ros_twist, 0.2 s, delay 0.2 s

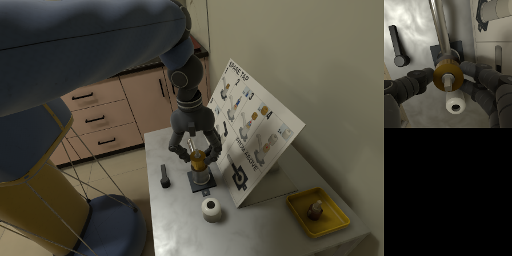R 726 -171 117, -1 0 -100, 100 0 -1, 36, tips 0 -31 176, 15 27 178, -15 28 178. Base. Camera 768 -581 561, -8 77 -63, 99 1 -12

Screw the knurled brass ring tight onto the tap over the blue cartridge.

twist: {linear: {x: 0.001, y: 0.001, z: -0.005}, angular: {x: 0.01, y: 0.00, z: 0.12}}
gripper: {position: 0.039}
thumb: {thumb_x: 0.000, thumb_y: -0.047, thumb_z: 0.010}
index: {index_x: 0.000, index_y: 0.031, index_z: 0.005}
middle: {middle_x: 0.000, middle_y: 0.031, middle_z: 0.005}
cmd_vel: {linear: {x: 0.000, y: 0.000}, angular: {z: 0.00}}
